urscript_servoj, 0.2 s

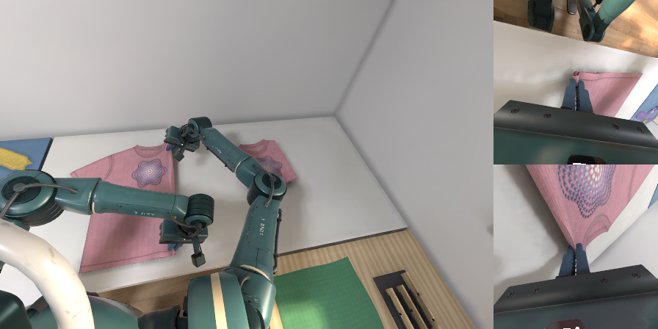R joints 75 30 -76 64 -85 54 -147, 656 -118 790, 35 53 -77, 3 82 58, 4. L joints 96 -24 -104 79 -78 99 -80, 289 -117 786, 1 41 -91, 2 91 41, 4. Torso joints 251. Base. Camera 51 -209 1444, 58 -21 -78, -22 -97 10
servoj([1.3060, 0.5318, -1.3301, 1.1112, -1.4796, 0.9499, -2.5589]) # right
rq_move(246) # right
servoj([1.6682, -0.4142, -1.8084, 1.3852, -1.3546, 1.7352, -1.4007]) # left
rq_move(246) # left
set_torso([0.251])
set_base([0.000, 0.000, 0.0000])

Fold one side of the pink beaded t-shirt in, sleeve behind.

servoj([1.3209, 0.5307, -1.3366, 1.1147, -1.4867, 0.9641, -2.5456]) # right
rq_move(153) # right
servoj([1.6749, -0.4026, -1.7971, 1.3992, -1.3529, 1.7306, -1.3983]) # left
rq_move(155) # left
